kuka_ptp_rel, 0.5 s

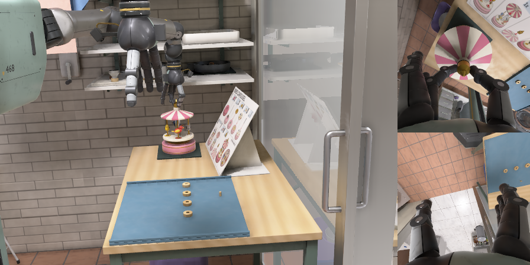R joints 139 30 -120 112 -72 37 77, 475 -152 443, 0 0 -100, 0 100 0, 126, tips 0 -75 145, 23 74 147, 0 74 147, -23 74 147. L joints 110 74 -138 41 -75 25 -170, 370 789 222, 0 0 -100, 68 -74 0, 18, tips 0 19 144, 23 -82 144, 0 -17 146, -23 -79 145. Torso joints 869. Base. Camera 703 -994 591, -13 95 -27, 99 12 -4

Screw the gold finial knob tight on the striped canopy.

R: PTP_REL {A1 -0.04, A2 -0.09, A3 -0.01, A4 -0.09, A5 0.00, A6 0.02, A7 -0.02}
L: PTP_REL {A1 -1.95, A2 -0.31, A3 2.12, A4 -1.20, A5 -0.55, A6 -0.07, A7 8.77}
L: GRIP(19.8)
L: SET_thumb({thumb_x 0.0, thumb_y 31.3, thumb_z 16.6})
L: SET_middle({middle_x 0.0, middle_y -45.4, middle_z 30.2})
L: SET_ring({ring_x 0.0, ring_y -0.9, ring_z 0.0})
